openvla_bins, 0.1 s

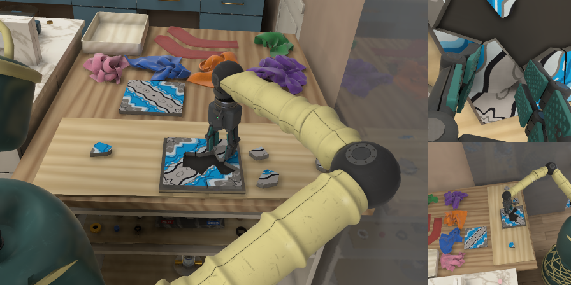R 22 12 1209, -6 79 61, -83 -38 41, 50. Base. Camera 1615, 6 -79 -60

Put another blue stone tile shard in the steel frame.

128 129 129 128 128 128 94 128 128 128
